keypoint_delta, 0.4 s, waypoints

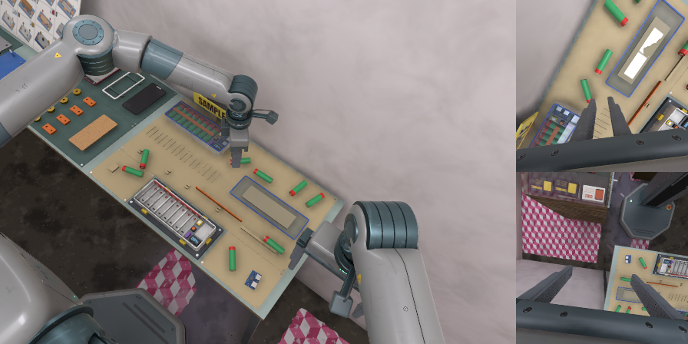R 185 646 169, 0 100 0, -80 0 60, 128. L 16 873 592, -1 100 -4, 7 -4 -100, 26. Base. Camera 949, 8 84 53, 100 -9 0

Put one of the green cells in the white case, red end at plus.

R500500500 L516537533507501511496497509 B500500500
